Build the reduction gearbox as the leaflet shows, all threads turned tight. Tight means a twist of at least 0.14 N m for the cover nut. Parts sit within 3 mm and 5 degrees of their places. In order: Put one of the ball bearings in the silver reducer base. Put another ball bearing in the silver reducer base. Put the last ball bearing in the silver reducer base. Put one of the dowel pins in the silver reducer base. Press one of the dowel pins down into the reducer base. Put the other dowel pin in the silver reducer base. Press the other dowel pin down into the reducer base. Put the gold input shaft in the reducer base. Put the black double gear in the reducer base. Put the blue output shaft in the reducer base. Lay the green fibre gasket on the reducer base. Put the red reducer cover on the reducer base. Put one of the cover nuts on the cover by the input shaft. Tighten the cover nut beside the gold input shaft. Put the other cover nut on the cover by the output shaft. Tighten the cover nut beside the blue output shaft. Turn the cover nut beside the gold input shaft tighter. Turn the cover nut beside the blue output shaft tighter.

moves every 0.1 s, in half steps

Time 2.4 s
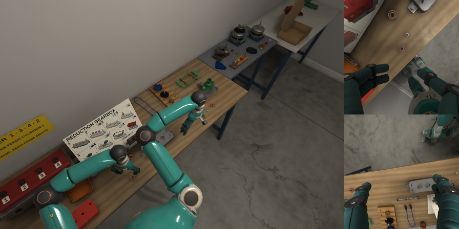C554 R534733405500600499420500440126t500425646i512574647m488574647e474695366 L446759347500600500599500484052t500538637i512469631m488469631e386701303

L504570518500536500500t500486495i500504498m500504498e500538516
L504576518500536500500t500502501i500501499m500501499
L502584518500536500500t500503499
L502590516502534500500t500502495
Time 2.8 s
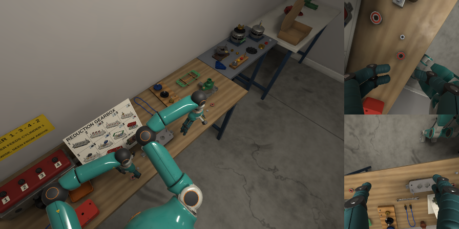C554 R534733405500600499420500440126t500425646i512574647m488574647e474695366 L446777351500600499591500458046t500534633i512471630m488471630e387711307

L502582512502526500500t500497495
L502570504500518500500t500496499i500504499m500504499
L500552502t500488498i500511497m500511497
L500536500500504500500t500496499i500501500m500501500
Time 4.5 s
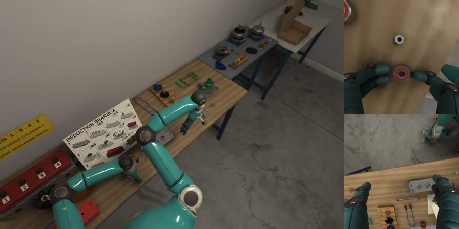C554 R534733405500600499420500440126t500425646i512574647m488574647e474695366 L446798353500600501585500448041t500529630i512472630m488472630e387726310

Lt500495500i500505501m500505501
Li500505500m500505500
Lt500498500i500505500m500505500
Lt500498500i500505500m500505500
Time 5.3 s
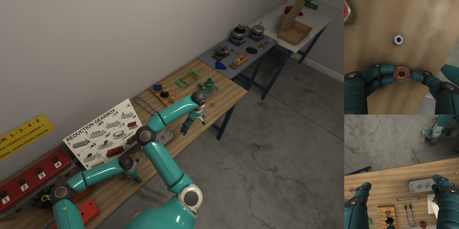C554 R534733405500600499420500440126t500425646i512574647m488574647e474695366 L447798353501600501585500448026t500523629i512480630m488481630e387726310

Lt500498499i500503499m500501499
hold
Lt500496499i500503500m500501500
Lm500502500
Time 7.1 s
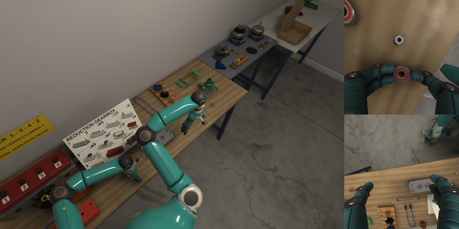C554 R534733405500600499420500440117t500432646i512566647m488566647e474695366 L447795353501600501585500448025t500523629i512480631m488481630e387724310

Rt500509499i500490499m500490499 L498440494500508500500
Rt500507500i500489500m500489500 L494426486500514500500
Rt500506500i500489500m500489500 L490422478498520500500
Rt500506500i500488500m500488500 L483420468500522500500
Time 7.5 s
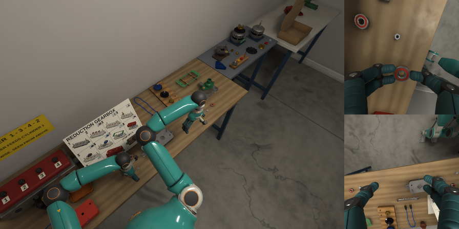C554 R534734405500600499420500440096t500442646i512555647m488555647e474695366 L446783351501600501581500441025t500523629i512480631m488481630e385715307

Rt500507500i500489497m500489497 L481430460500520500500
Rt500507499i500489492m500489492 L483452462500514500500
Rt500508500i500487486m500487486 L487476470498508500500
Rt500509497i500488487m500488487 L494490484498504500500
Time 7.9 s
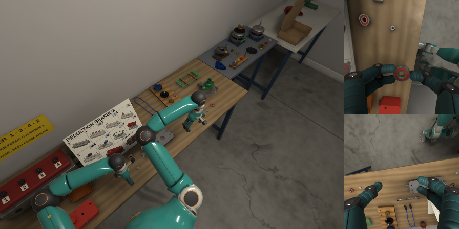C554 R534733405500600499420500440069t500451645i512537639m488537639e474695366 L442770343501600501573500431025t500523629i512480631m488481630e379710301

Rt500509493i500496493m500496493
Rt500509490i500497496m500497496 L500500500
Rt500513487i500498499m500498499
Rt500511495i500498499m500498499 Lt500497500i500504498
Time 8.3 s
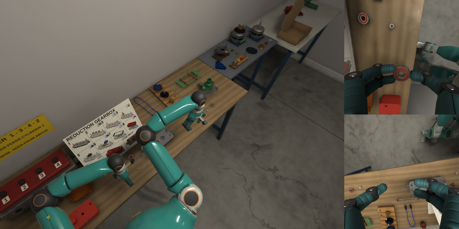C554 R534733405500600499420500440049t500464635i512530631m488530631e474695366 L442769342501600500572500431025t500523629i512480631m488481630e379710301

Rt500497502
Rt500497500 B501497501
Rt500500495 B503493501
Rt500504494 B504488502
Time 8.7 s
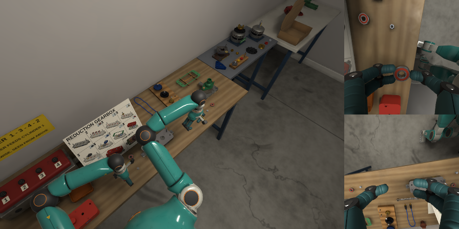C554 R534733406500600500420500440047t500466633i512530631m488530631e474695367 L442769343501600500572500431025t500523630i512481630m488481630e379710302

Rt500503498i500497499m500497499 B506484503
Rt500510498i500490497m500490497 B507481504
Rt500499501i500499500m500499500 B509477504
Rt500499500i500503501m500503501 B510474505
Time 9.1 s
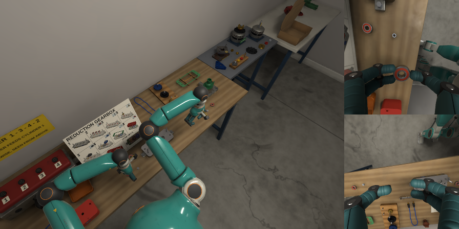C554 R537733414500600500420500439034t500473630i512524629m488524629e478695374 L446769349501600500573500432025t500523630i512481630m488481630e384710308

Rt500497500 B511471506
B512469506
Ri500501500m500501500 B513466506
B513464507
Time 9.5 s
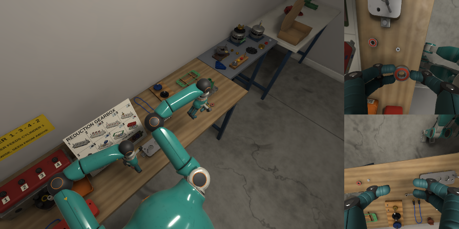C554 R542733427500600500422500438042t500470630i512529631m488529631e483695386 L452769361501600500574500433025t500523630i512481630m488481630e390710318

B514463507
B515462507
B515462507
B514462507
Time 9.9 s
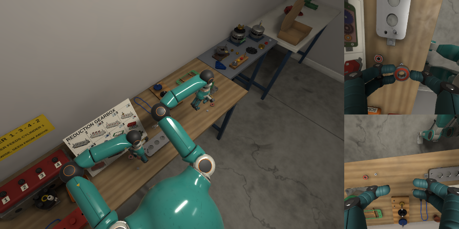C554 R548733443500600499423500436042t500470630i512529631m488529631e490695400 L459770375501600500576500435025t500523630i512481630m488481630e398710331

B514462507
B514462507
B514463507
B513465507
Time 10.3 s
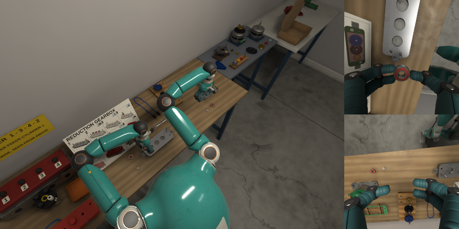C554 R553733459500600499424500435042t500470630i512529631m488529631e496695415 L466769389501600500577500436025t500523630i512481630m488481630e406710343

B513468507
B511471506
B510473505
B509476504
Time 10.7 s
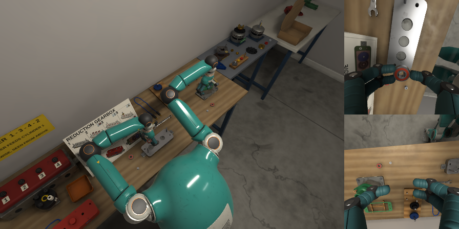C554 R557734472500600499425500433042t500470630i512529631m488529631e501695427 L471770400501600500578500438025t500523630i512481630m488481630e412710354

B508479504
B506483503
B505488502
B503492502
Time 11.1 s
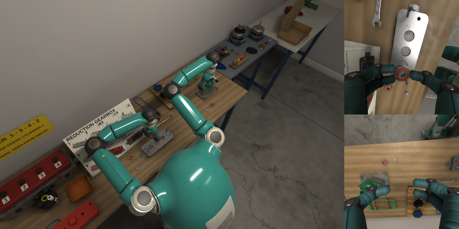C554 R559734479500600499426500433042t500470630i512529631m488529631e503695434 L474770407501600500579500438025t500523630i512481630m488481630e415710360

hold
hold
hold
hold
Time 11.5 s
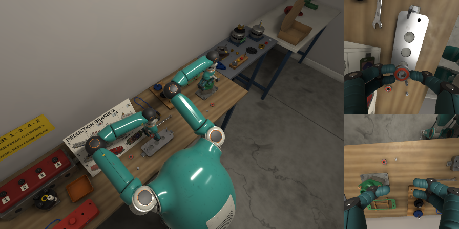C554 R559733480500600499426500432042t500470630i512529631m488529631e504695435 L474769407501600500579500439025t500523630i512481630m488481630e416710360

hold
L496502502
L478508508500504500500
L462520511500508500500
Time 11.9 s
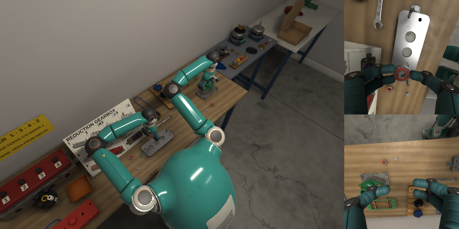C554 R559733480500600499426500432042t500470630i512529631m488529631e504695435 L473770408501600500579500438025t500523630i512481630m488481630e415710360

L468544491500514500500
L487566466500518500500
L511564456500516502500
L523550462500512502500
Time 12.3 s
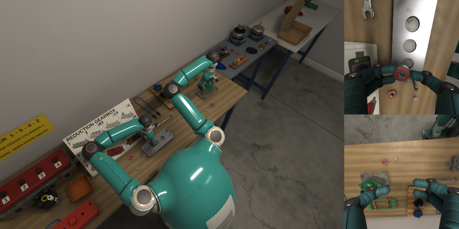C554 R559733480500600499426500432042t500470630i512529631m488529631e504695435 L469782403500600500571500429025t500523630i512481630m488481630e410717357

L518540476
L506532492
L502518500
hold
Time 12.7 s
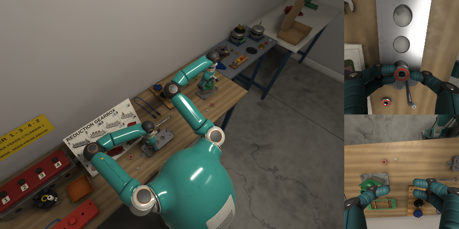C554 R559733480500600499426500432042t500470630i512529631m488529631e504695435 L471788400500600500569500428025t500523630i512481630m488481630e411721358

L500500500
hold
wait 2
L500506502500502498500
L498514502
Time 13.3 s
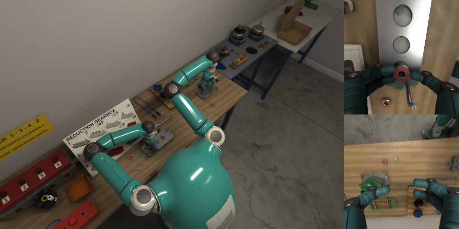C554 R559733480500600499426500432042t500470630i512529631m488529631e504695435 L471789400500600500569500427025t500523630i512481630m488481630e410721358

L496516502
L498514502
L500512502
L502510500t500497499i500502500
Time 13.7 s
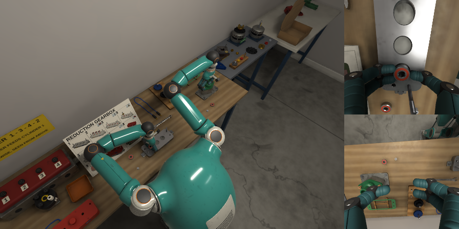C554 R559733480500600499426500432042t500470630i512529631m488529631e504695435 L471792401501600500568500427025t500523630i512481630m488481630e410724358

L500506500t500499500i500501500m500501500
Lt500501500i500499500m500499500
Lt500503500i500498500m500498500
Lt500504500i500497500m500496500
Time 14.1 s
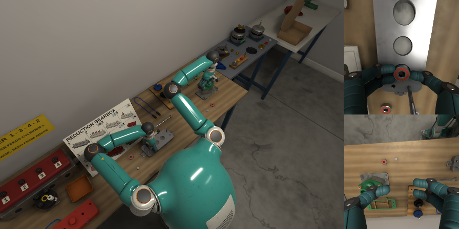C554 R559733480500600499426500432042t500470630i512529631m488529631e504695435 L471793401501600500568500427027t500524629i512480630m488480630e410724358

Li500497500m500497500
hold
Li500498501m500498501
Li500498501
Lt500501501m500498501
Lt500501501i500498501
Li500498501m500498501
Li500498501m500498501
L500502500t500501501i500498501
L500494500m500498501
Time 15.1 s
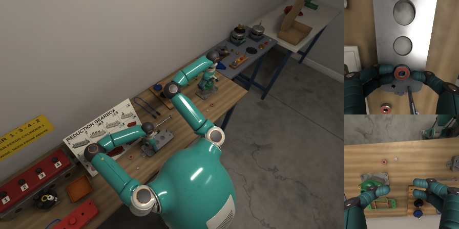C554 R559733480500600499426500432042t500470630i512529631m488529631e504695435 L471793401501600500568500427033t500527629i512477630m488477630e410724358

L500486500i500498501e500484498
L500478500t500499500i500499500m500499500
L500478498t500498500
L500488498
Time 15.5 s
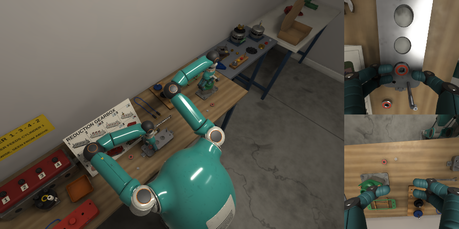C554 R559733480500600499426500432042t500470630i512529631m488529631e504695435 L471789401501600500568500427034t500527630i512476631m488476631e410721358

Li500501500
hold
Lt500491499i500508500m500508500
Lt500499499i500501500m500501500
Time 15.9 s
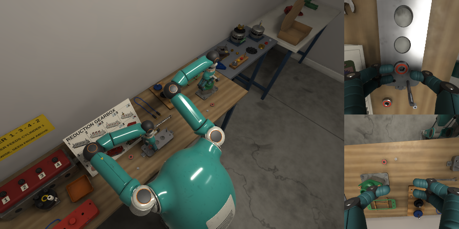C554 R559733480500600499426500432042t500470630i512529631m488529631e504695435 L471788401501600500568500427026t500522630i512479631m488479631e410720358

Lt500497498i500502499m500502499
Lt500498500i500505500m500505500
Li500505500m500505500
Lt500497500i500505500m500505500
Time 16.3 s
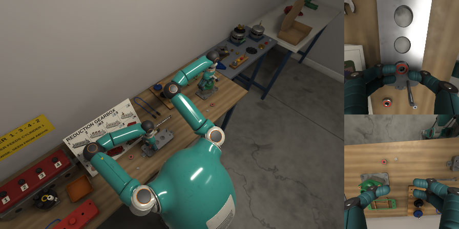C554 R559733480500600499426500432042t500470630i512529631m488529631e504695435 L471788401501600500568500427020t500520629i512483631m488483631e410720358

Lt500496500i500504500m500504500
hold
Lt500497500
Lt500500499i500502499
Lt500499500i500499500
Lt500499500i500501500m500501500
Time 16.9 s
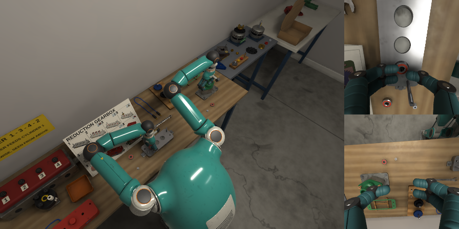C554 R559733480500600499426500432042t500470630i512529631m488529631e504695435 L471788401501600500568500427013t500516629i512487630m488486630e410721358

L500504500i500499500m500500501
L502510498m500499500
L502516498
L502516498
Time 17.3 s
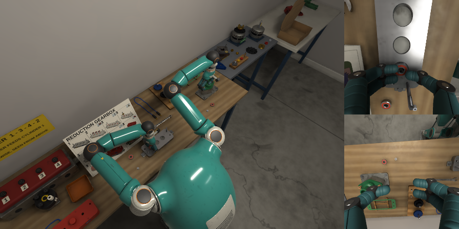C554 R559733480500600499426500432042t500470630i512529631m488529631e504695435 L471790401501600500568500427013t500515629i512486630m488486631e410722358

L500516500
L500518500i500500501
L500522498m500500501
L500526498i500498502m500499501
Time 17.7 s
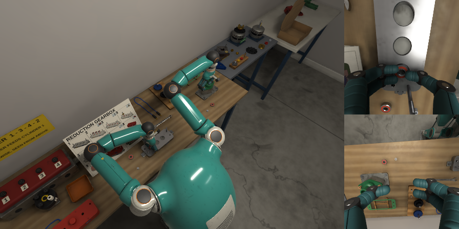C554 R559733480500600500426500432042t500470630i512529631m488529631e504695435 L471792401501600501568500427012t500515628i512486629m488486629e410723358

L500530496t500499500i500500501m500501500
L500534496t500498501i500501501
L500536496t500498501
Li500500502
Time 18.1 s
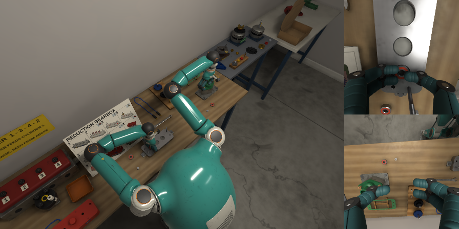C554 R559733480500600500426500432042t500470630i512529631m488529631e504695435 L471793401500600502568501427009t500513625i512487627m488487627e410724358

hold
hold
L502510494t500501503
L500488496496498500500t500505504i500496504m500497504
L494468500498490500500t500516504i500486504m500487504
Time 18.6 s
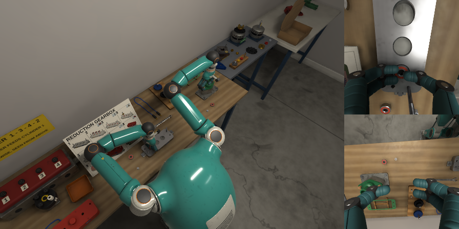C554 R559734480500600499426500432042t500470630i512529631m488529631e504695435 L471793401501600501569500427009t500512626i512487628m488487628e410723358

L482452510500478500500t500517503i500485502m500485502
L464456515500454500500t500513502
L448468515498432500500e483472472
L444480507498422500500
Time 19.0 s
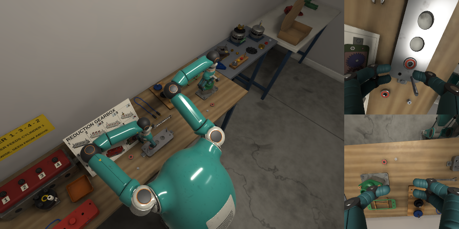C554 R559733480500600499426500432042t500470630i512529631m488529631e504695435 L464784403500600500588500452041t500530630i512472631m488472631e408718354

L448488497500420500500t500501500
L454494487500420500500t500500499
L458496481498420500500
L460498477498418500500
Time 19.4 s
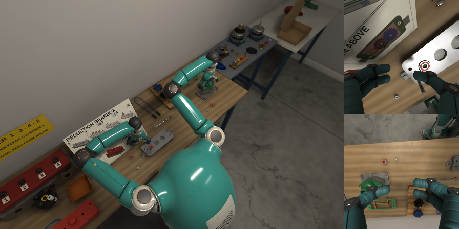C554 R559733480500600499426500432042t500470630i512529631m488529631e504695435 L454781401501600500599499510042t500530630i512471631m488471631e403715346

L463500473500420502500e481486460
L465502469500420502500e481484456
L467502467498420500500e483488458
L467506463498418500500e481492454
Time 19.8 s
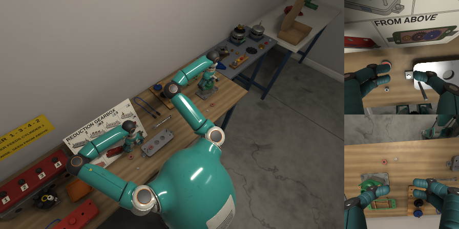C554 R559733480500600500426500432042t500470630i512529631m488529631e504695435 L446782395501600500577499564042t500530629i512471631m488471631e399713337

L469514457498420500500e481498450
L473526459500428500500e483504454
L479538464500440500500
L490540478498464500500
